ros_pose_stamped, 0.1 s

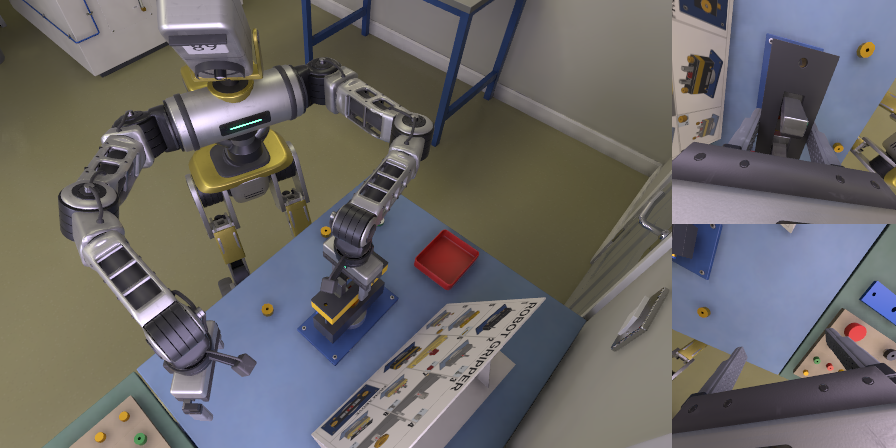R 591 -244 193, 0 0 -100, 90 -44 0, 110. L 514 64 151, 0 0 -100, -94 -35 0, 58. Base. Camera 887 -154 965, -52 26 -81, 44 90 0
right_pose: {position: {x: 0.5911, y: -0.2442, z: 0.1925}, orientation: {x: -0.850, y: -0.527, z: -0.001, w: 0.002}}
right_gripper: {position: 0.1100}
left_pose: {position: {x: 0.5142, y: 0.0642, z: 0.1509}, orientation: {x: -0.822, y: 0.569, z: 0.001, w: 0.001}}
left_gripper: {position: 0.0579}
base: {forward: 0.0000, left: 0.0000, turn_left: 0.000}

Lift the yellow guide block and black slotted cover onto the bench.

right_pose: {position: {x: 0.5903, y: -0.2441, z: 0.1925}, orientation: {x: -0.850, y: -0.527, z: -0.001, w: 0.001}}
left_pose: {position: {x: 0.4994, y: 0.0580, z: 0.1839}, orientation: {x: -0.822, y: 0.570, z: 0.001, w: 0.002}}
left_gripper: {position: 0.0452}
base: {forward: -0.0002, left: 0.0000, turn_left: 0.000}
